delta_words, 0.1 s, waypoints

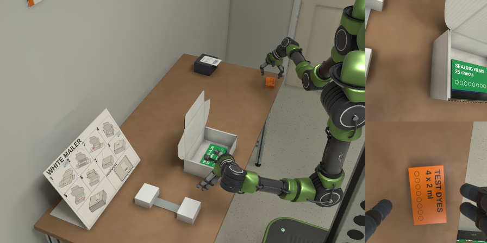R 519 1214 1915, 5 98 20, 98 0 -22, 76, tips 0 -47 146, 12 46 147, -12 46 147. L 103 1117 1058, -42 75 52, 38 -37 85, 126, tips 0 81 142, 12 -78 145, -12 -79 144. Base. Camera 2063, 0 63 77, 100 0 0

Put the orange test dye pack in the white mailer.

R right 1 down 36 near 3 ccw 1 close 9t500505500i500495500m500495500 L right 1 away 1 tipaway 0 close 3t500489503i500512502m500511503 B500500500
